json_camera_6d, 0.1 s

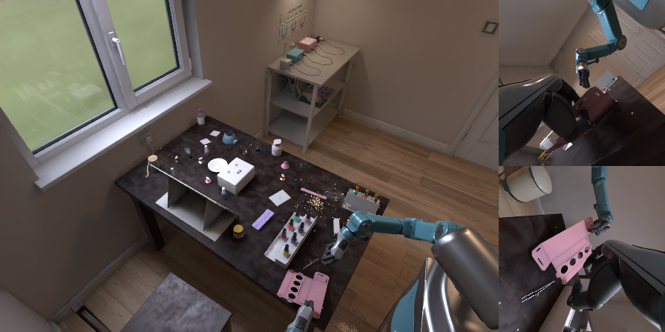R 319 388 1294, -53 46 71, -42 58 -69, 21, tips 16 22 106, 17 72 107, 6 44 74. L 227 550 1174, 27 3 96, -36 93 7, 0, tips 18 -35 106, 20 -48 108, 6 -46 63. Base. Camera 2058, 0 -71 -71
{"right": {"position": [0.319, 0.388, 1.294], "rotation": [0.735, 0.668, 0.112, -0.424, 0.583, -0.693], "gripper": 0.021, "thumb": [0.016, 0.022, 0.106], "index": [0.017, 0.072, 0.107], "middle": [0.006, 0.044, 0.074]}, "left": {"position": [0.227, 0.550, 1.174], "rotation": [0.894, 0.361, -0.266, -0.356, 0.932, 0.070], "gripper": 0.000, "thumb": [0.018, -0.035, 0.106], "index": [0.020, -0.048, 0.108], "middle": [0.006, -0.046, 0.063]}, "base": [0.000, 0.000, 0.000]}

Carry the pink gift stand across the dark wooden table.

{"right": {"position": [0.314, 0.398, 1.303], "rotation": [0.665, 0.708, 0.237, -0.435, 0.625, -0.648], "gripper": 0.022, "thumb": [0.016, 0.021, 0.106], "index": [0.016, 0.072, 0.107], "middle": [0.006, 0.044, 0.075]}, "left": {"position": [0.224, 0.575, 1.191], "rotation": [0.895, 0.360, -0.264, -0.356, 0.932, 0.065], "gripper": 0.000, "thumb": [0.017, -0.049, 0.099], "index": [0.023, -0.035, 0.097], "middle": [0.007, -0.045, 0.063]}, "base": [0.000, 0.000, 0.000]}
